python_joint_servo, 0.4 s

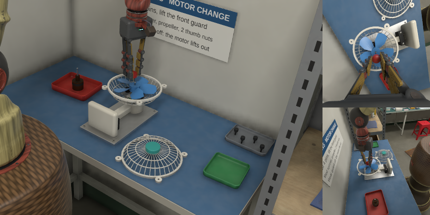R joints -13 16 31 91 0 42 -68, 581 133 956, -1 0 -100, -99 15 1, 26. Torso joints 248. Base. Camera -215 -705 1565, 63 56 -54, 70 -71 9
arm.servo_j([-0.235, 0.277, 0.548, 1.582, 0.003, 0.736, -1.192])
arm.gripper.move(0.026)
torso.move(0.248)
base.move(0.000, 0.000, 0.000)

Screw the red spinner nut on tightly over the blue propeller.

arm.servo_j([-0.236, 0.287, 0.547, 1.572, 0.002, 0.738, -1.190])
arm.gripper.move(0.000)
